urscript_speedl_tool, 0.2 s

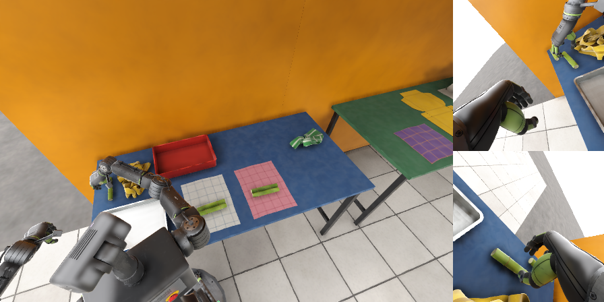R -702 1021 667, -7 96 26, -94 2 -33, 41, tips 15 19 124, 24 75 125, 6 75 125, -10 40 66, -21 39 60. L -765 932 352, -9 99 14, 54 17 -83, 29, tips 15 -24 125, 21 -68 126, 4 -69 125, -12 -69 122, -28 -71 109. Base. Camera 1909, -1 74 67, 100 2 0

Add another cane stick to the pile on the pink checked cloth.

speedl(in_tool([-0.003, 0.007, 0.042, 0.04, -0.03, -0.05]), a=5) # right
rq_move(146) # right
set_thumb([0.000, 0.000, 0.000]) # right
set_index([0.000, 0.000, 0.000]) # right
set_middle([0.000, 0.000, 0.000]) # right
set_ring([0.000, 0.000, 0.000]) # right
set_little([0.000, 0.000, 0.000]) # right
speedl(in_tool([0.000, 0.000, 0.000, 0.00, 0.00, 0.00]), a=5) # left
rq_move(178) # left
set_thumb([0.000, 0.000, 0.000]) # left
set_index([0.000, 0.000, 0.000]) # left
set_middle([0.000, 0.000, 0.000]) # left
set_ring([0.000, 0.000, 0.000]) # left
set_little([0.000, 0.000, 0.000]) # left
set_base([0.000, 0.000, 0.00])
